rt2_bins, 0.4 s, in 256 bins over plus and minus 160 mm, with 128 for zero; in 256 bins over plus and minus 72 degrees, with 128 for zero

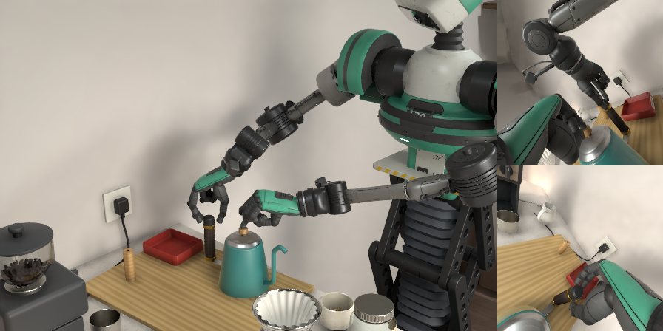R 457 -327 160, 1 0 -100, 53 -85 0, 33, tips 15 23 124, 24 71 125, 6 71 125, -10 40 66, -22 39 60. L 440 -218 172, 44 -48 -76, -51 56 -65, 0, tips 21 -44 80, 17 -50 125, 6 -44 75, -10 -40 66, -22 -39 60. Base. Camera 1292 697 811, -64 -68 -37, -72 69 -1

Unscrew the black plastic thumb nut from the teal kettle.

0 128 128 127 128 128 131 198 128 132 128 128 123 128 128 122 128 128 128 128 128 128 128 128 128 127 128 128 128 255 128 128 128 129 129 128 128 128 128 128 128 128 128 128 128 128 128 128
